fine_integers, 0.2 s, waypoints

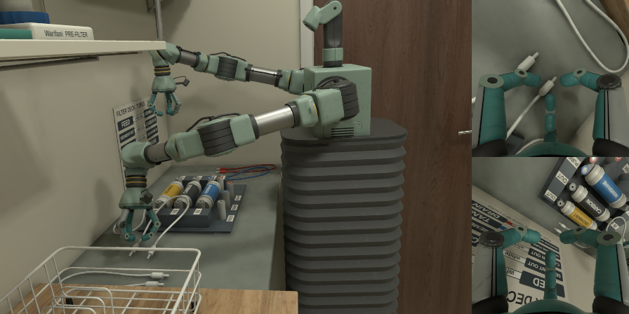R 625 -138 316, 0 0 -100, 0 100 0, 32, tips 0 -25 133, 21 12 133, -21 12 133. L 636 352 42, 1 42 -91, 36 84 39, 32, tips 0 24 132, 21 -12 133, -21 -12 133. Base. Camera 269 1345 552, 7 -96 -27, -100 -5 -6
62487,-13751,31588,-5,-31390,31,3240,0,-2474,13285,2069,1201,13290,-2071,1199,13290,63647,35167,4223,-5575,-29476,-6499,3235,0,2427,13244,2067,-1206,13287,-2106,-1216,13287,0,0,0

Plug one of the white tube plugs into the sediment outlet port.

62483,-13776,31585,-3,-31391,38,3260,0,-2490,13274,2113,1209,13320,-2113,1208,13320,64258,35161,2958,-5574,-29474,-6497,2074,0,2077,13144,1617,-956,13037,-1656,-966,13037,77,65,-1
